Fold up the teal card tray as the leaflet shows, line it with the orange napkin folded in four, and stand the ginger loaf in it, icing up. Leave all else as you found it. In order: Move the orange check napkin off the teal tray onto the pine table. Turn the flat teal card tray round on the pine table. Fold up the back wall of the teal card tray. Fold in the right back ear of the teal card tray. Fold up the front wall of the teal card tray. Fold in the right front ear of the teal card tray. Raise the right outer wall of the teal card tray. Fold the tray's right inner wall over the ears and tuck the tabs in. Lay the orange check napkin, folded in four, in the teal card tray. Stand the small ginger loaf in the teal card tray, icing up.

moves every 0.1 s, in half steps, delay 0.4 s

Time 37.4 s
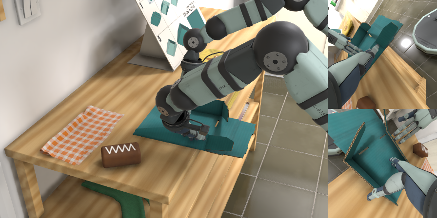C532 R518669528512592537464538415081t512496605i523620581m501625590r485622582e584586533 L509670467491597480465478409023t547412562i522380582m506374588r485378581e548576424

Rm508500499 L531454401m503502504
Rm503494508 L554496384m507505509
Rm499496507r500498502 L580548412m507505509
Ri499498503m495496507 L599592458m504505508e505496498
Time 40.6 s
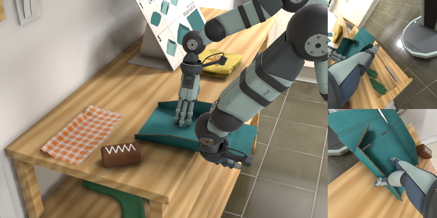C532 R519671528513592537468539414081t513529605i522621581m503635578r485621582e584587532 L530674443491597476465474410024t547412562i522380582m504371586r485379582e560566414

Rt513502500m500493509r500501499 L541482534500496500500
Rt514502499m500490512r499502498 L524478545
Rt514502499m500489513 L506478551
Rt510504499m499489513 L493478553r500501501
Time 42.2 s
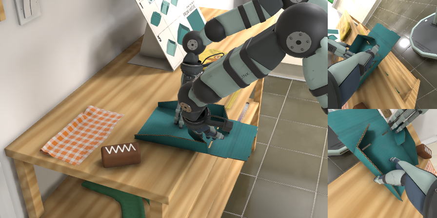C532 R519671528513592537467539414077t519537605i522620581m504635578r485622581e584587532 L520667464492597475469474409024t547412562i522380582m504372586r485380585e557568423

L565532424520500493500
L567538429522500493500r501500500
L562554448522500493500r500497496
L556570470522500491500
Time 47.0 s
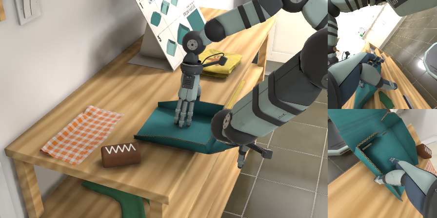C532 R519671528513592537467539414078t519537605i523621581m504635577r485622581e584587532 L547661458508598517459519411068t513501605i518421605m504419605r489418602e561568395

L498524557508500496500t500495500i500503500m500504500
L482504538503498499500t500506499i500496500m500501500
L480486518497490501500
L486474508494480504500m500499500
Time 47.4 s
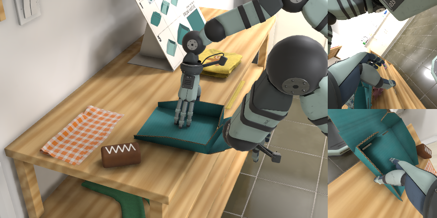C532 R519671528513592537467539414078t519537605i523621581m504635577r485622581e584587532 L559667470515595527454531417056t513494605i518427605m504424605r490424602e550574402

L487468506490472505500t500502500
L486468508485468505500
L481466512482458504500
L475464516480448503500
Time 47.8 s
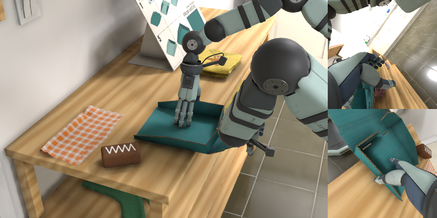C532 R519671528513592537467539414078t519537605i523621581m504635577r485622581e584587532 L556669480515595529458532415057t513495604i518426605m504426605r490425602e546577408

L471470519485442501500
L468478522487440500500r498503501
L464484527488440498500
L463488531487438495500
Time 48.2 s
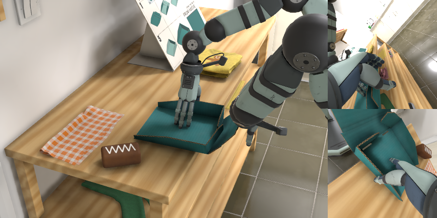C532 R519671528513592537467539414078t519537605i523621581m503635577r485622581e584587532 L553661482504598521482521404058t513496604i518425605m504426605r491423602e557568408

L463494531488438493500
L463500531488438493500r499500500e545500568
L465508530489440494500e513508552
L468514529492440493500r498498500e486514542
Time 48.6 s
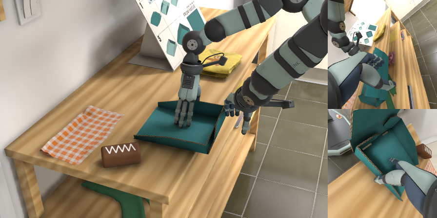C532 R519671528513592537467539414078t519537605i523621581m503635577r485622581e584587532 L546657486497599512520512403058t513496604i518425605m504426605r490426602e573559417

L469522527496440494500e474520546
L469528525499442497500r498494500e471526549
L473530520500454500500m499497501r499493500e469528544
L479528516500468500500m499495501r500497499e468526535
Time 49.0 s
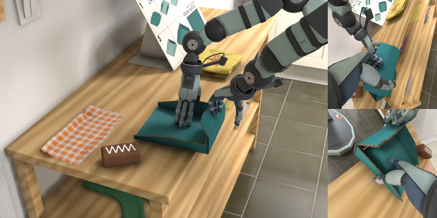C532 R519671528513592537467539414078t519538605i522621581m503635577r485622581e584587532 L538657493499600501565502424058t513496604i518425605m504426605r490430602e582559431

L489524507499482497500r501500500e471520519
L498520499i500498500m500495501e476514506
L507514494m500494501r501501500e482508497
L514510492i499500500e486502493
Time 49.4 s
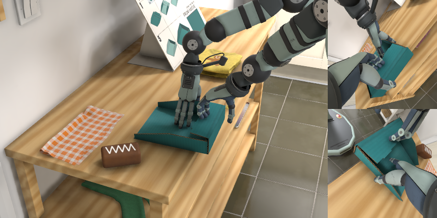C532 R519671528513592537467539414078t519538605i522621581m503635577r485622581e584587532 L532661499499600501588501453056t513496604i518428606m503428605r488424602e577563440

L519510490i500501500e488502491
L518510492e488502493
L515512493m500501500e483504494
L508512496m500503500e480508497
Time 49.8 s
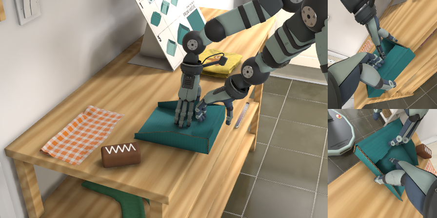C532 R519671528513592537467539414078t519538605i523621581m503635577r485622581e584587532 L532663499499600501591501458058t513496604i518425606m503426605r489424602e573566443

L505516498m500505500
L503520497i500503500m500506500
L501526498m500507500
L499530497m500507500
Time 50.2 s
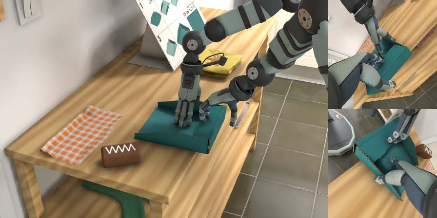C532 R519671528513592537467539414078t519538605i523621581m503635577r485622581e584587532 L535664498498600501591502458062t513496604i518424605m503420605r489425602e572566441

L499530497m501507500
Lm501506500
Lm501506501
hold
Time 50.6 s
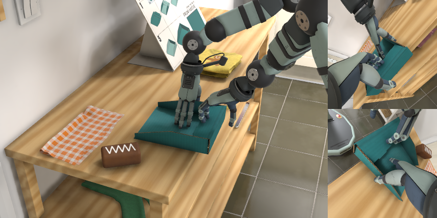C532 R519671528513592537467539414078t519538605i522621581m503635577r485622581e584587532 L534664499497600502591504458060t513496604i517426605m503422605r489425602e570567441

L507526494i500498501
L503516497
L499504497i500498501
L499500497
L503498497
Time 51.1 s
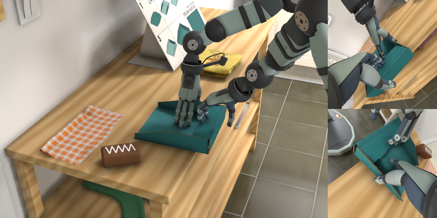C532 R519671528513592537467539414078t519538605i522621581m503635577r485622581e584587532 L533664499496600503591505458057t513496604i518428605m503425604r489425602e570567442

L510500495
L515504493i500500499m500501500
L515508493
L514510492m500502500
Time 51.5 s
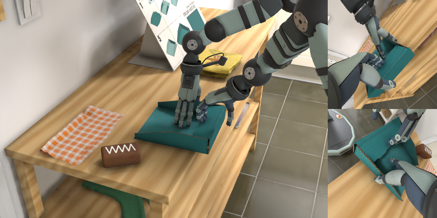C532 R519671528513592537467539414078t519538605i523621581m503635577r485622581e584587532 L532664499498600501591502458057t513496604i518425606m504428605r489425602e570567441

L510512495
L508512496m499505500
L503514497
L501516498m500506500
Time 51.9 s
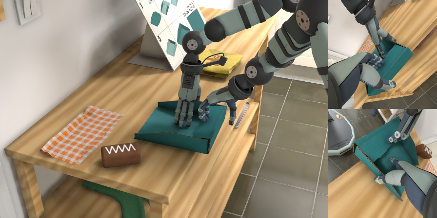C532 R519671528513592537467539414078t519538605i523621581m503635577r485622581e584587532 L534663498499600501591502458059t513496604i518425605m504425605r489425602e571566440

L499522497m500507500
L496526499
L499522497
L501516496
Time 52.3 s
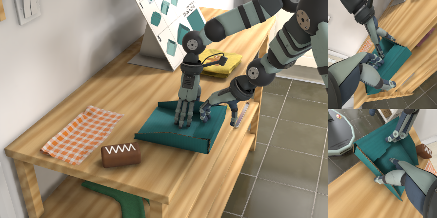C532 R519671528513592537467539414078t519538605i523621581m503635577r485622581e584587532 L535664498498600501591502458060t513496604i518425605m503423605r489425602e571566441

L501510496m500501501
hold
Lt500498500i500503500r500502500
L503512499499502497500t500495500i500506500m500501500r500505500
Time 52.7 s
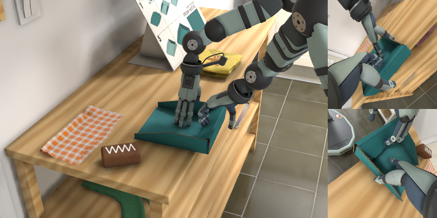C532 R519671528513592537467539414078t519538605i523621581m503635577r485622581e584587532 L534666499499600501591502458057t513496604i518425605m503428605r489425602e569568442

L502518501499504497500t500495500i500506500r500505500
L502520501t500495500i500501500m500501500r500505500
L503518499t500495500r500505500
L505516498t500495500r500505500
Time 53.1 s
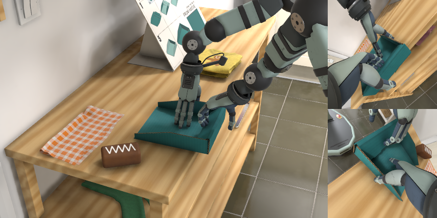C532 R519671528513592537467539414078t519538605i523621581m503635577r485622581e584587532 L534667499499600500591501458057t513496604i518426605m503428605r489425602e569568443

L506514496t500496500r500505500
Lt500496500r500499500
L503508497t500496500r500499500
hold
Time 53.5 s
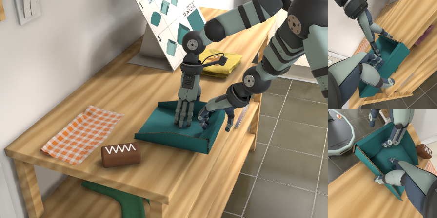C532 R519671528513592537467539414078t519538605i523621581m503635577r485622581e584587532 L533669499499600501590501457049t513489604i517428605m503428605r489432602e568569444

Lt500497500
Lt500497500
Lt500490500m500499500
Lt501479498
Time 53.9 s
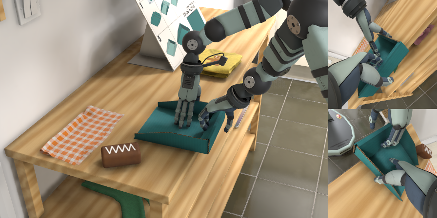C532 R519671528513592537467539414078t519538605i523621581m503635577r485622581e584587532 L534670499499600500590501457044t513485604i518428605m503428605r489432602e568570444

Lt501479497i500510501m500510500r500510500
Lt501485497r500510501
Lt501487496r500508500
Lt502482493m500504500
Lt502480492
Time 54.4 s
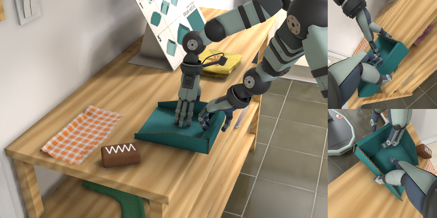C532 R519671528513592537467539414078t519538605i523621581m503635577r485622581e584587532 L534670499499600500590501457034t513474604i518428605m503428605r489432602e568570445

Lt502482492m500502500r500503500
Lr500504500
Li500506499
hold
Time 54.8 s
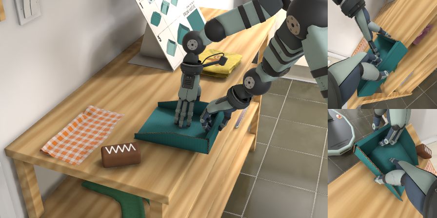C532 R519671528513592537467539414078t519538605i523621581m503635577r485622581e584587532 L534671499500600500590500456018t514464603i518433606m503435606r489438603e568570444

hold
L494506500t500493497i500508499m500506498r501504498
Lt502481490i499516497m500510497r501506498
L494508500t504471481i499521495m501512496r501507498
L494510500t504469480m501510497r500505499
L494512500i500518496
L494512500t504470482i500517496
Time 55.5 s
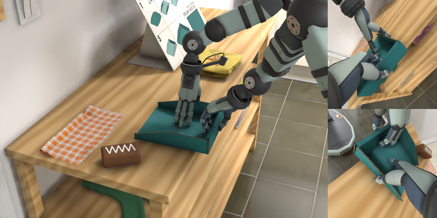C532 R519671528513592537467539414078t519538605i522621581m503635577r485622581e584587532 L534671499500600500590500456017t513464604i518434606m503435606r489438603e567570444

L494514500m500508498
Lt504470481
Li500519495m500510497r501506499
hold
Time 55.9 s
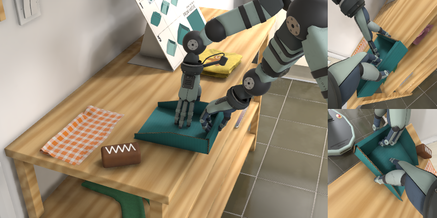C532 R519671528513592537467539414078t519538605i522621581m503635577r485622581e584587532 L534671499499600500590501456015t514465603i517436605m503437605r489440602e567570445

hold
Lt504469482i499518496r500503499e476512495
Le451522484
Le437532479
Lm501509498r500505499e436538478
Le436544478
L494514498502500505500e454538491
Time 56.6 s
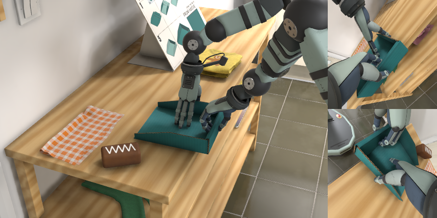C532 R519671528513592537467539414078t519538605i522621581m502635577r485622581e584587532 L534671499499600500590501456015t514465603i518437605m503438605r490440602e565571444

L494516498509500516500e487520512
L497516497512498526500r501503499e509508533
L497514497513498528500
L497512497512498530500
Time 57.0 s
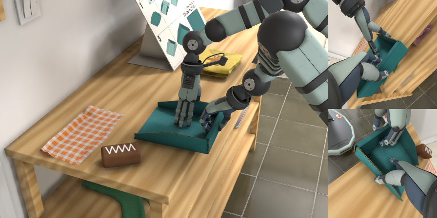C532 R519671528513592537467539414078t519538605i522621581m503635577r485622581e584587532 L534671499499600500590501456015t514465603i517437605m503438605r489441602e553577439

L498512495513498533500
L497508497506500517500t503472483r500506499
L494506500494500487500t503475485i499519494m500510496
Ri501502497m504496506 L487504501487498467500e466490442
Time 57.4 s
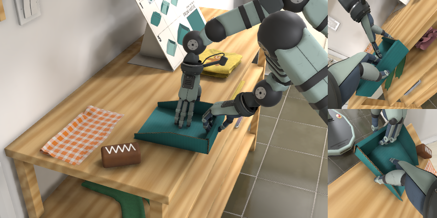C532 R519671528513592537467539414078t519538605i522621581m502635577r485622581e584587532 L534672499481598510588522457014t514464603i517437605m504438605r490440602e554579444

Ri502504495m506495508r501499502 L487506501482500461500
Rm509493509 L489508502483500466500
Ri503504495m510491512r502498503 L491508501488500474500t504474484i500516496m500507498r500503499
Rt499501500i502504495m511489514r501496504 L494510500493500485500m500506499r500501500
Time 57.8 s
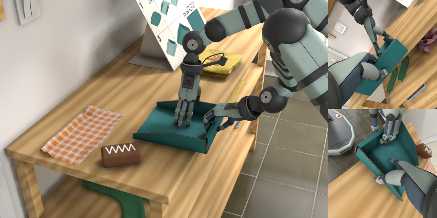C532 R519671528513592537467539414077t519538605i522621581m501635577r485622581e584587532 L534672499478597511587525457009t514460602i517438605m504439605r490440602e557579449

Ri499500500m511489514r500499501
hold
hold
Rt497503498i499498502m499494508r498499501 Le487512500
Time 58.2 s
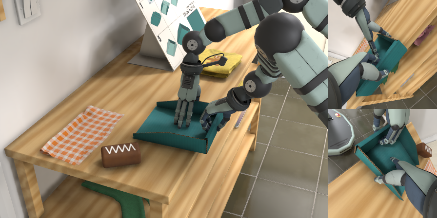C532 R519671528513592537466540415079t519538605i524624576m504636576r486623581e584587532 L534672499498600501590502456010t514463603i517440604m504441604r490443601e552578439

Rt495505497m498493510r497498502 Le476522495
Rt494506497m498492512r496498501 Le469530493
Rt496504498i501504495m500491513 L497512497502500505500e478526500
Ri502504494m503490513r498498501 L500510496507500520500e499512519
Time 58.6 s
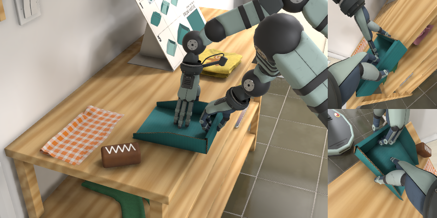C532 R519671528513592537465539415079t518538605i523623578m505635577r486623581e584587532 L534671499499600501590501456010t514463603i517440604m504441604r489442602e552578439

Ri503504495m506490514r500498502 L501508496512498530500
L501508496516498532500
L501506496516500532500
L502506494515500533500e563502581
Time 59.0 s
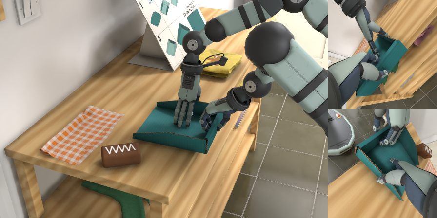C532 R519671528513592537467539414075t512541603i522623579m501635577r483622581e584587532 L534672499495600503590505456010t514463603i517440604m504441604r489442602e548582438

L501504496513498528500r500503499
Lt503478486m500507497r500504499
L492498499498500495500
L487498500486500474500
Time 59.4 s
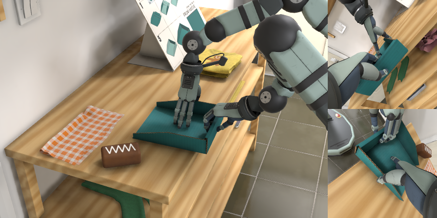C532 R519671528513592537467539414077t512541603i525625575m502635577r483621581e584587532 L534672499473595514585531458008t514460601i517439605m504440605r489441602e554582447

L487498501482500461500
L486500503481500459500
L487502501484500464500
L489504502488500474500m500505499r501500500
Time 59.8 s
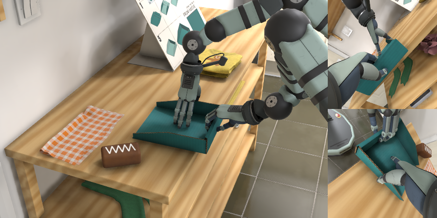C532 R519671528513592537466539414077t512541603i525625575m502636576r483621581e584587532 L534672499469594515584535458005t514458601i517440605m503441604r489441602e560582455

L491506501493500485500
L494508500496500492500
Lt504476485i500512496m500503499r500499500
hold
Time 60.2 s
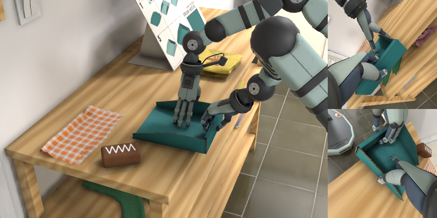C532 R519671528513592537466539415077t512541603i525625575m502636576r483621581e584587532 L534672499493600504590508456006t513460601i517442604m504442603r489443602e551580440

hold
Rt500502499i499498503m501498503r501500500 Li500512497m500503500r500501500
R506510500t500501500i501500500m500500499r500500501
R504490500t500499500i500501499m500500501r500500501
R503462499r500499501 Lr500499500
R503432503t501498500i500501498 Lt504475485i500514496m500505498r500504499
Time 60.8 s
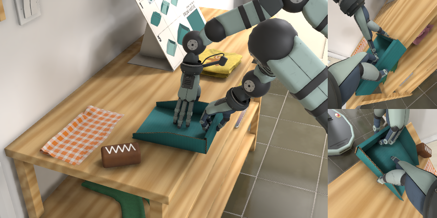C532 R519671528513592537466539415077t512541603i525625575m502636576r483621581e584587532 L534672499499600501590501456006t514461602i517442604m503443603r490442602e549580438

R507414511t502495501i498492510m501489514r502491508 L499504497t503478487i500516495m500507498
R512412524t500490501i496485517m501479521r504486512 L483504506498504499500
R519422535499504502500t500487501i495476521m502469523r505481514 L462504516498508499500
R542446541492530510500t500486501i496477516m501471516r504481512e563458547 L450504520501510498500
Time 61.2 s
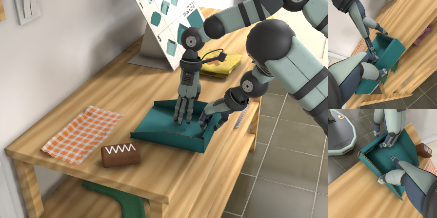C532 R519666528516590540468543415078t512540603i525626574m501636576r483621582e584586530 L533672499500600501590501456004t514458600i517441604m503442604r490442602e549581438

R571466544485558518500t501486501i497482510m501481508r502487507e602450577 L452506518500508500500
R589474542481568523500t502487501i499489505m500487504r501490505 L472504511
R592478541480570525500t501488500i499494502m500492501r501494503 L492504505498502499500
R588478539480572525500t498490500i500496501m500494501r501496502
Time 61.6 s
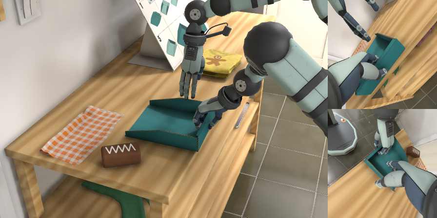C532 R523649534516591539464542417064t512530604i520603597m503610600r487605595e591578530 L528672502500600500588500453003t514458601i518441604m503442604r490444602e548582438

R584478538481568523500t499494499i500496500
R572484531484556520500t499497500i500497500m500498500r500498500
R555490523486544514500i500497500m500498500r500497500e590540562
R546490519489538511500i500498500m500497500r500497500e573580589
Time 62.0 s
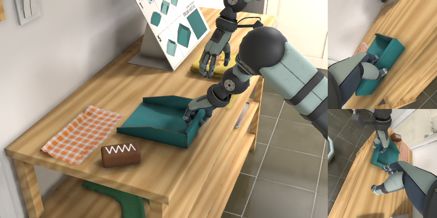C532 R541643543514597518421522442062t514515605i518587605m503592605r489592602e617569546 L522672504500600500587500450003t514458601i518441604m503442604r490444602e546584437

R540490517492532510500i500497500m500497500r500497500e553586580 L501506498
R524494511496518505500m500497500e526548540
Ri500497500m500497500r500498500
Rm500497500r500497500
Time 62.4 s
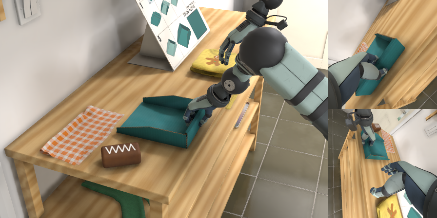C532 R554640548504600504404505474063t513510605i518583605m503589605r489589602e643572558 L522672504500600500587500450003t514458601i518441604m503442604r490444602e546584437

Ri500497500m500497500r500497500 Lt502479488
Ri500497500m500497500r500497500
Ri500497500m500497500r500497500
Ri500497500m500497500r500497500
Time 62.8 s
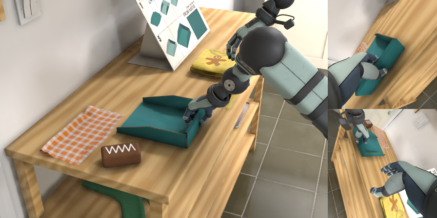C532 R559639551500600500401500488059t513510605i518579605m503585605r490586602e651583569 L522672504500600500587501450003t514458601i518441604m503443604r490444602e546584437

R500500496i500497500m500497500r500497500
Ri500497500r500497500
Ri500497500m500497500
Rm500497500r500497500
Ri500497500m500497500
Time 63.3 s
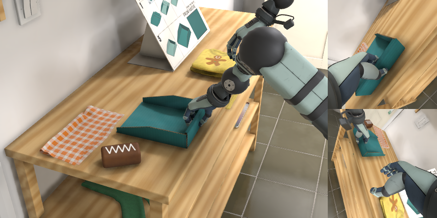C532 R559639551500600500401500488054t513510605i518574605m503581605r490581602e650583568 L522672504500600500587501450003t514458602i518441604m503443604r490444602e546584437

Ri500497500m500497500r500497500
Rm500497500r500497500
Rm500497500r500497500 Lt501485492i499511498m501505499r500502499
Rm500497500r500497500 L497506497t500495498i500503500m500501500r500501500
Rm500497500r500497500 L494504500t500501500i501500500m500499500r500499500
Rm500497500r500497500 L489502500i500499500
Rm500497500r500497500 L489492502500502500500m500499500r500498500
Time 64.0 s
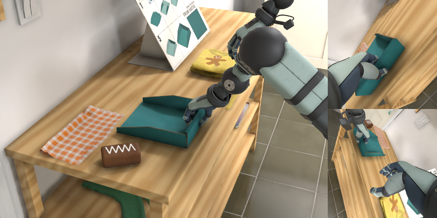C532 R559639550500600500401500488049t513510605i518569605m503574605r490575602e650583568 L522672504500600500587501450003t514458602i518441604m503442604r490444602e546584437

R501498498m500497500r500497500 L490468503503502503500t500500499i500499500m500499500
L494446500505502508500t500503500i500497500m500496500r500496500
Rm500499500 L504442495508510512500t499513501i500492500m500493500r500493500
L514452490510520514500t499523502i500488500m500490500r500490500
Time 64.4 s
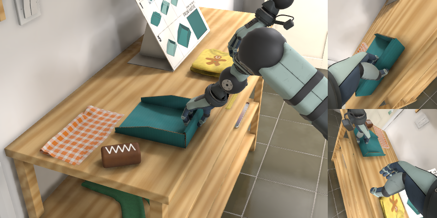C532 R559639551500600500401500488047t513510605i518569605m503571605r490571602e650583568 L521672505500600500587500450007t514460602i518439605m503441604r490443602e545584437

L529474481510524514500t499523502m500491501r500491500
L537496475510524514500r500495500
L526518482507516509500i500500501m500499500r500499500
L511532493m500501500r500501500
